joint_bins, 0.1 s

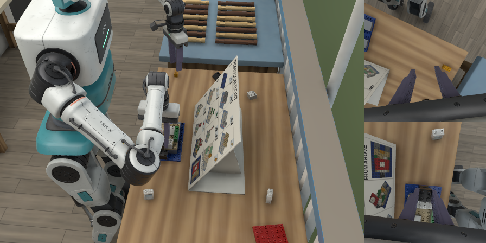R joints 60 33 -83 126 -115 100 6, 305 -114 92, -1 -7 -100, -99 11 0, 30. L joints 81 72 -95 128 79 -81 -95, 342 293 128, 0 0 -100, -48 88 0, 49. Torso joints 393. Base. Camera 419 -974 1067, -3 70 -71, 100 3 -1

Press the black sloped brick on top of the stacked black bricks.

128 127 127 127 127 127 128 0 127 121 130 109 130 130 116 99 128 128 128 128
